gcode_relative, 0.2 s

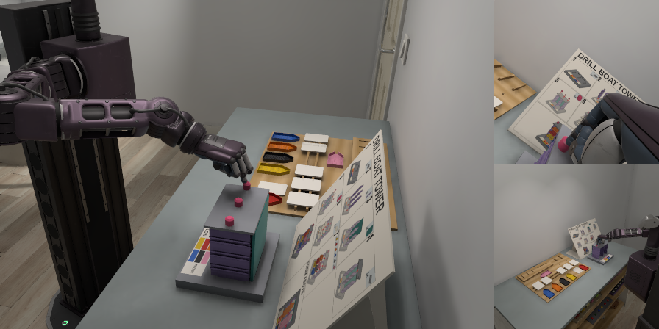R 587 -105 988, 31 21 -93, 88 30 36, 0, tips 18 37 68, 14 41 105, 5 37 62, -9 34 55, -18 33 50. Base. Camera 996 -730 1419, -47 74 -47, 84 54 1

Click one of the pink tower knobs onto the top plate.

G91 G1 X0.4 Y0.1 Z-0.2
